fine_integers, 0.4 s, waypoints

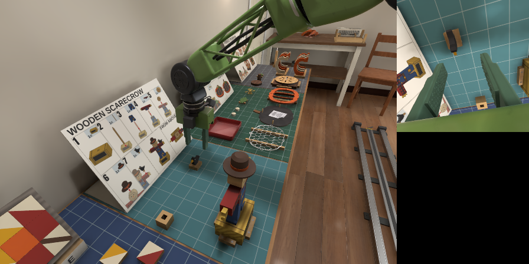R 1023 -189 118, -1 0 -100, -100 -1 0, 53. Camera 739 304 555, 40 -72 -56, -89 -46 -5
102323,-18921,11846,22270,-22149,-101,5331

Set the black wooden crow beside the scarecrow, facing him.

104241,-20239,3258,22291,-22175,1,5332
